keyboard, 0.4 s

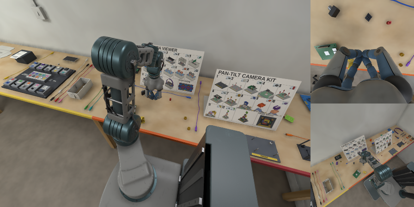R -6 601 555, 0 100 0, 61 0 -79, 7, tips 0 -13 156, 13 0 156, 0 12 156, -13 0 157. Base. Head -74 50. Camera 720, 0 77 64, 100 0 0

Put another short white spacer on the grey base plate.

> d73 s61 e18 x7
